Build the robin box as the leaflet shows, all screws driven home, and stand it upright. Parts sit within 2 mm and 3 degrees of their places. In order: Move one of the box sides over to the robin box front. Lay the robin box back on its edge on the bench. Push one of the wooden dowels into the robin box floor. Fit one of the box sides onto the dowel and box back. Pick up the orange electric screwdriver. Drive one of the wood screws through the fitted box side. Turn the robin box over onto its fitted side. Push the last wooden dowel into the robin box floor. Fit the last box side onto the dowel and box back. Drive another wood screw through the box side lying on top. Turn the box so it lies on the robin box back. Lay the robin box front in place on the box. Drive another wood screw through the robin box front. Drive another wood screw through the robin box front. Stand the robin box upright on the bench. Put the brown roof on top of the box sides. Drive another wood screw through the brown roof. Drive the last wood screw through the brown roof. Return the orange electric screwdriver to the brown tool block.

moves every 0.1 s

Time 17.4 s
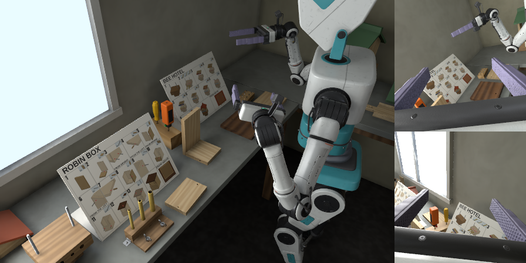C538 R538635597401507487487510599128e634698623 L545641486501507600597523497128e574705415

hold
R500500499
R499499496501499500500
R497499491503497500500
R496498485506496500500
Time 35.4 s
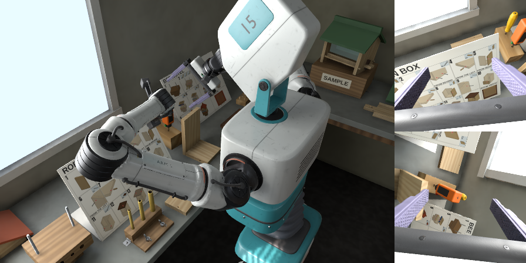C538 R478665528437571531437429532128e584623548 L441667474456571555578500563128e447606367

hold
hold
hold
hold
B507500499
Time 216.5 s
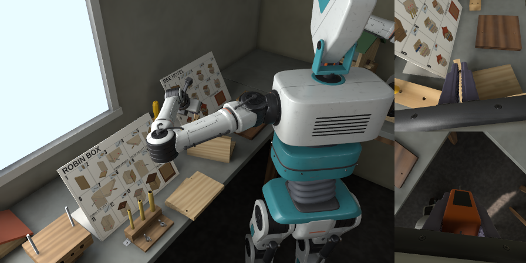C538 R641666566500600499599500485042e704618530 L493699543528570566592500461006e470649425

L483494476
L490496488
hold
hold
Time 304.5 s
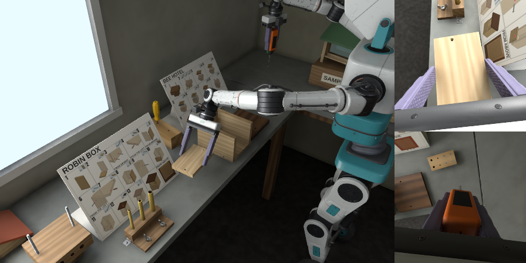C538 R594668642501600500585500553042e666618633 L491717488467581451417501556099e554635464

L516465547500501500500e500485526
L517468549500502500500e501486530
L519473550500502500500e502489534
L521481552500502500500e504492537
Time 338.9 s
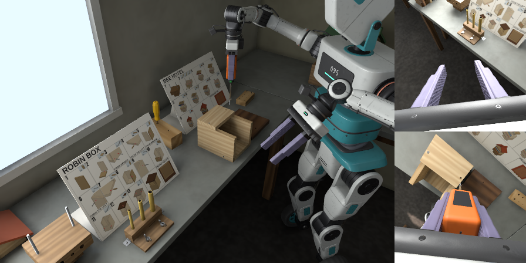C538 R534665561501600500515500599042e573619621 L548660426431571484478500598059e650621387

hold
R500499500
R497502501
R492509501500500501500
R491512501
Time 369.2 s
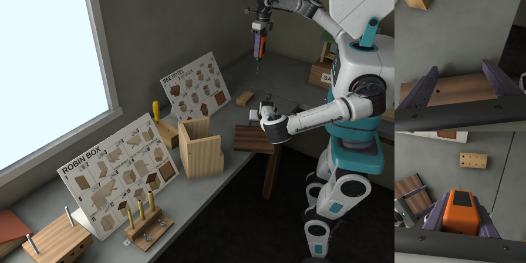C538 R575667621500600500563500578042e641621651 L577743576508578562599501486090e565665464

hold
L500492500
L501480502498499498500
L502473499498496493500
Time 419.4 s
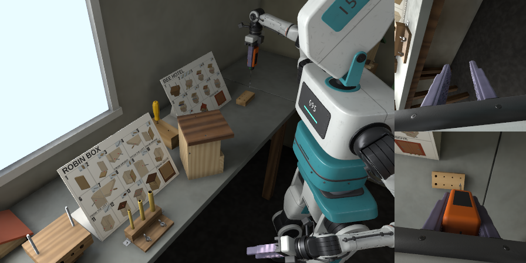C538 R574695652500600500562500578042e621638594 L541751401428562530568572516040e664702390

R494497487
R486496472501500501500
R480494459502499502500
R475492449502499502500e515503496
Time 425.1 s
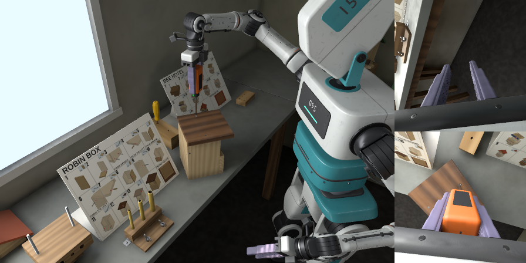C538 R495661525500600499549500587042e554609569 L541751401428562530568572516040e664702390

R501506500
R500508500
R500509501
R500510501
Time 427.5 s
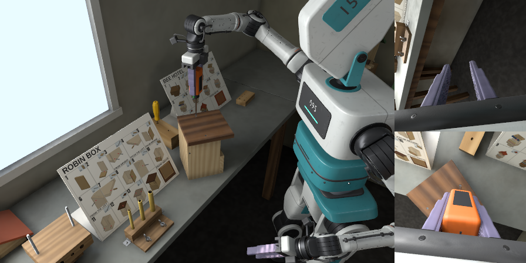C538 R495663525499600501548500588042e554610570 L541751401427562530568572516040e664702390

hold
R500511500
hold
R500511501
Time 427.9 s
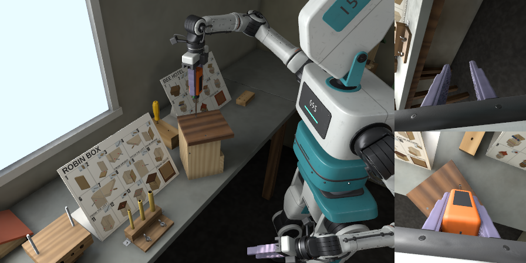C538 R495663525499600501548500588042e554610570 L541751401427562530568572516040e664702390

R500512501
hold
hold
hold
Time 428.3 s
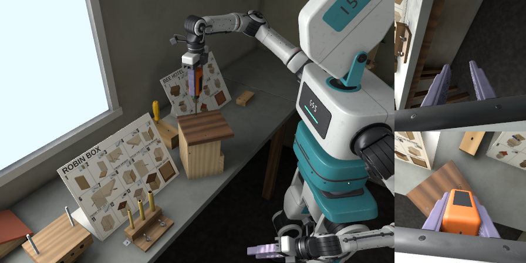C538 R495663525499600500547500588042e554610570 L541751401427562530568572516040e664702390

hold
hold
hold
R501511501
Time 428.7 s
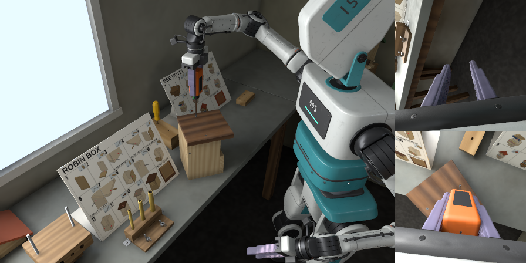C538 R495663525499600500547500588042e554610570 L541751401427562530568572516040e664702390

hold
hold
R500511500
hold
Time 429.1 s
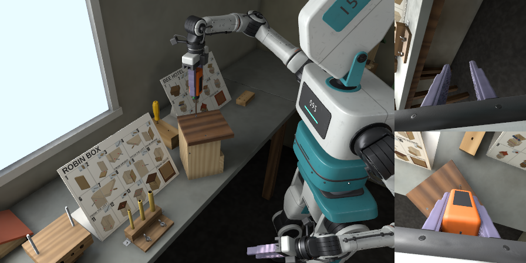C538 R495663525499600500547500588042e554610570 L541751401427562530568572516040e664702390

R500512500
hold
hold
hold
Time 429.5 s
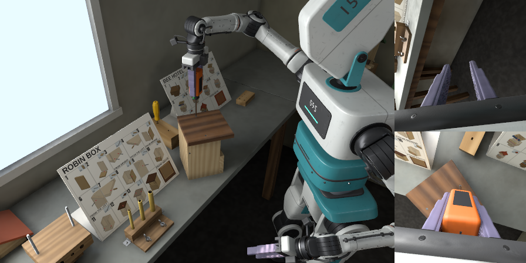C538 R495664525499600501547500588042e554610570 L541751401427562530568572516040e664702390

R501512501
hold
hold
hold
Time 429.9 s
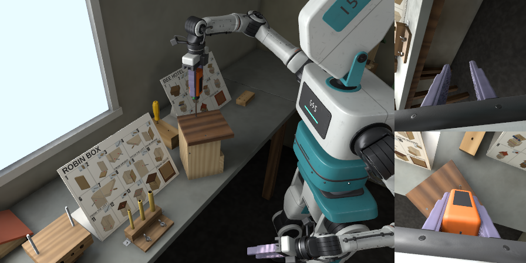C538 R495664525499600500547500588042e554610570 L541751401427562530568572516040e664702390

hold
R500512501
hold
hold
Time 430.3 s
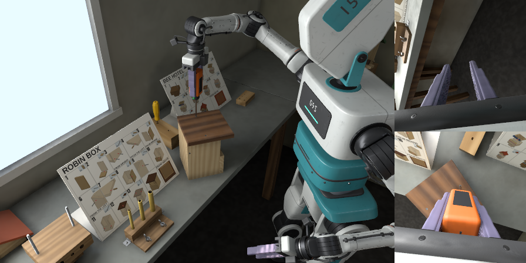C538 R495664525499600500547500588042e554611570 L541751401427562530568572516040e664702390

R500512500
hold
hold
R501512501
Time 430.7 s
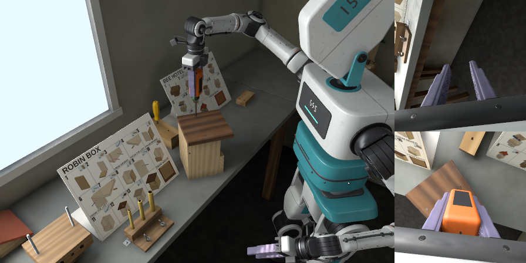C538 R495664525499600501547500588042e553611570 L541751401427562530568572516040e664702390

hold
hold
hold
R500512501
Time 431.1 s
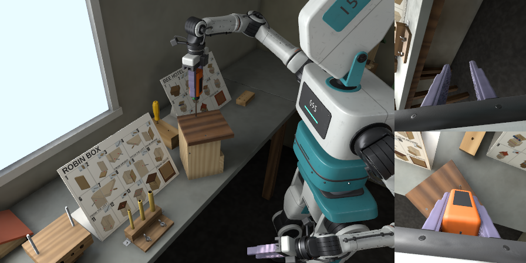C538 R495664525499600500547500588042e554611570 L541751401427562530568572516040e664702390

hold
hold
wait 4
R500504501
R500494501
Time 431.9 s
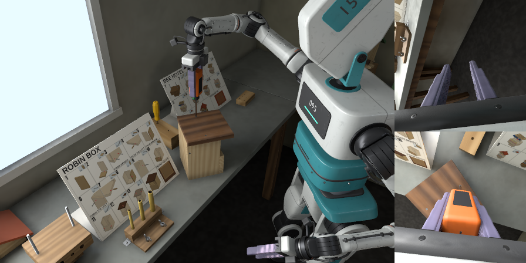C538 R495664525500600500548500588042e554611570 L541751401428562530568572516040e664702390

R500481500
R501470500
R501471499
R500480499
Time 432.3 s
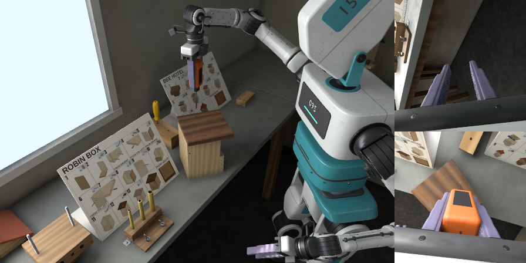C538 R495653525501600500548500588042e553607567 L541751401428562530568572516040e664702390

R500490500
hold
R500499500
hold
R498500501
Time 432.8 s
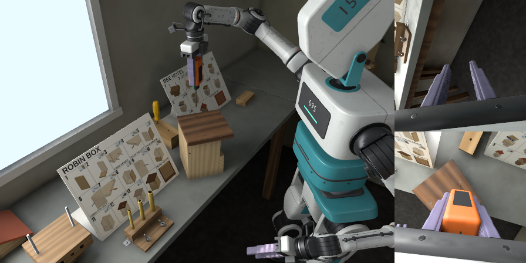C538 R495652525501600500548500588042e553606567 L541751401428562530568572516040e664702390

R490502508500503500500
R479504516500505500500
R468508524500507501500
R460513529500509501500
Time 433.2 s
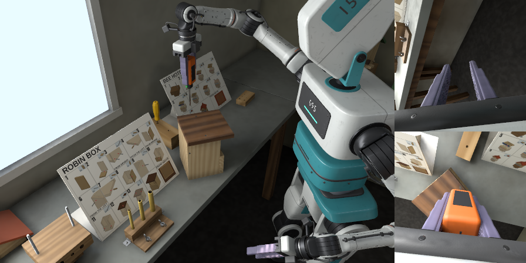C538 R486654532501600500554500584042e550608565 L541751401428562530568572516040e664702390

R460523529500510501500
R464533527501509501500
R471542522501507501500
R477548517501506501500e490520496
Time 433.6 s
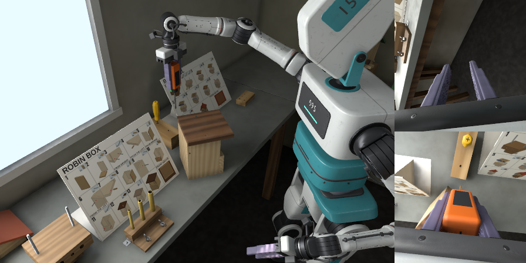C538 R471668544501600500565500576042e543615559 L541751401428562530568572516040e664702390

R481551514500506501500e492521498
R484549511500505501500e491521497
R488539508500503501500
R491526506500502501500
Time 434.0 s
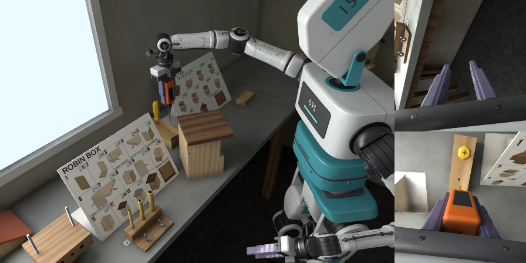C538 R464689550500600500571500571042e538624557 L541751401428562530568572516040e664702390

R495512503
hold
hold
hold
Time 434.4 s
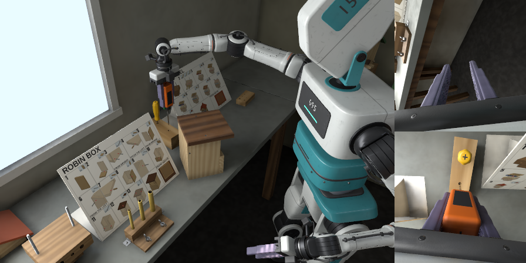C538 R462693550500600500571500570042e538626557 L541751401428562530568572516040e664702390

R500508499
R500516498500500499500
R500516498
R500510499
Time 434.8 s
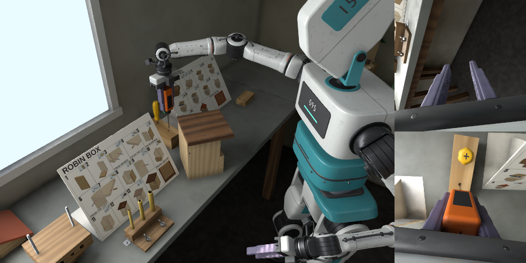C538 R462698550501600500571500570042e537628556 L541751401428562530568572516040e664702390

R500504500
R500500500
hold
hold
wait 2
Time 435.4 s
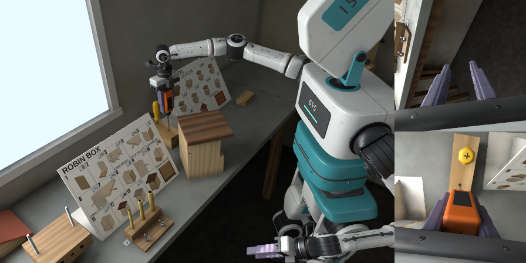C538 R462700550501600500571500570042e537629556 L541751401428562530568572516040e664702390

R500502500
R500505500
R500507500
R500507500
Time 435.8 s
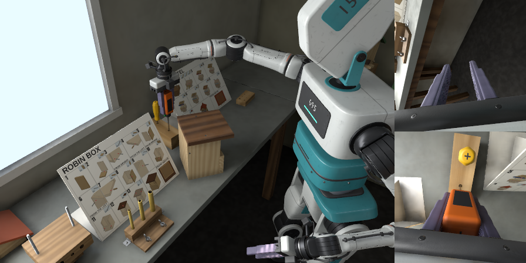C538 R462702550501600500571500570042e537630556 L541751401428562530568572516040e664702390

R500504500
hold
hold
R500510500
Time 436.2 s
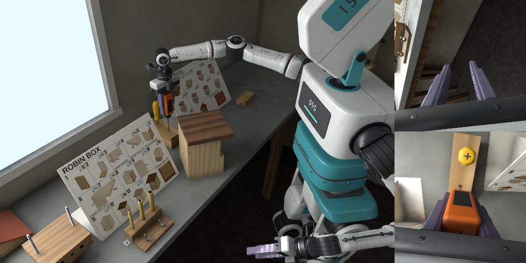C538 R462704550500600500571500570042e537631556 L541751401428562530568572516040e664702390

R500520500
R500524500
R500523500
R501517500
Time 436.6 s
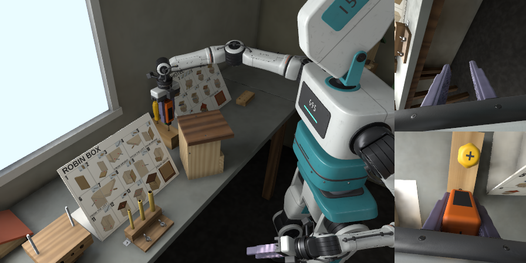C538 R462715550501600500571500570042e536635556 L541751401428562530568572516040e664702390

R500511500
R500505500
hold
hold
R500501499500500500526
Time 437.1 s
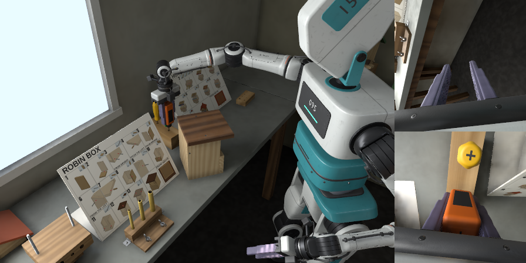C538 R462717550501600500571500570042e536637556 L541751401428562530568572516040e664702390

hold
hold
hold
hold
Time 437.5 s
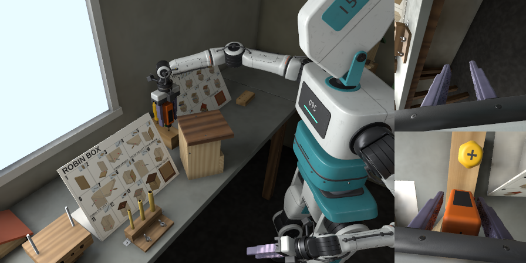C538 R462717550501600500571500570068e535637556 L541751401428562530568572516040e664702390

hold
R500493501
R500481501
R500468500
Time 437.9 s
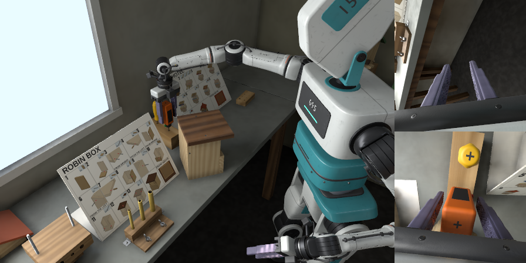C538 R462711550501600500571500570068e536635556 L541751401428562530568572516040e664702390

R501458500
R501452500
R500451500
R500458500
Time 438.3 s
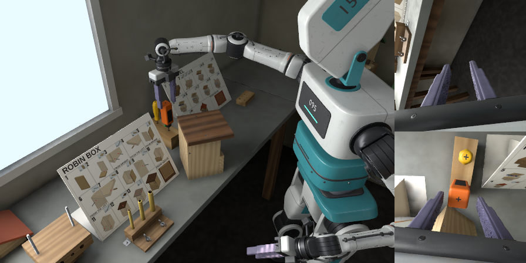C538 R462690550500600500571500570068e537626556 L541751401428562530568572516040e664702390

R500468500
R500480500
R500492500
R500499499
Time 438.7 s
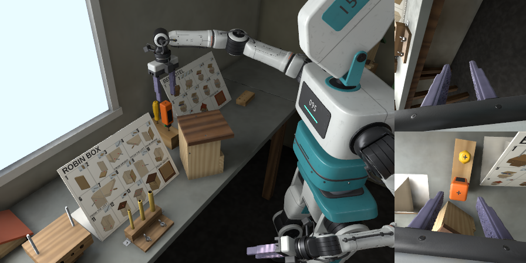C538 R462683550501600500571500570068e536623553 L541751401428562530568572516040e664702390

hold
R500500500
hold
hold
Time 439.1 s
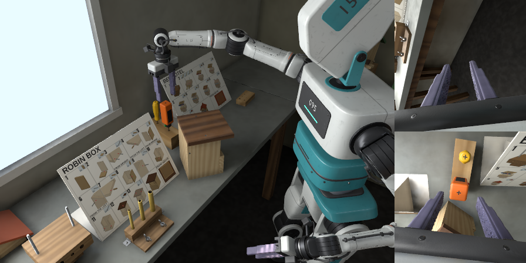C538 R462683550501600500571500570068e536623553 L541751401428562530568572516040e664702390

hold
hold
hold
hold
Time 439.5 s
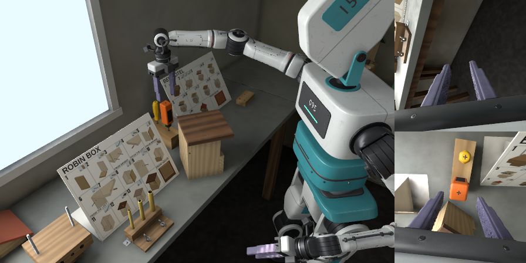C538 R462683550501600500571500570068e536623553 L541751401428562530568572516040e664702390

done
